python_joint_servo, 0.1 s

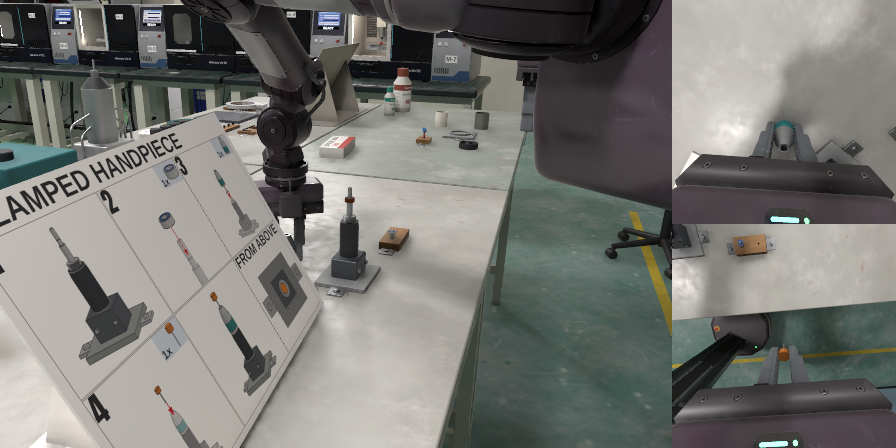R joints 135 56 -124 127 -80 22 122, 385 -237 218, -1 0 -100, 56 -83 0, 14. L joints 96 21 -123 78 -61 11 127, 544 139 19, 0 0 -100, -36 -93 0, 26. Torso joints 777. Base. Camera -209 601 395, 75 -56 -34, -60 -80 1
right.servo_j([2.354, 0.982, -2.162, 2.222, -1.394, 0.378, 2.128])
right.gripper.move(0.014)
left.servo_j([1.672, 0.371, -2.142, 1.364, -1.063, 0.193, 2.222])
left.gripper.move(0.026)
torso.move(0.777)
base.move(0.000, 0.000, 0.000)

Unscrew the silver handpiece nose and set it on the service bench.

right.servo_j([2.353, 0.981, -2.162, 2.221, -1.394, 0.377, 2.128])
right.gripper.move(0.000)
left.servo_j([1.663, 0.374, -2.142, 1.365, -1.054, 0.184, 2.224])
left.gripper.move(0.040)
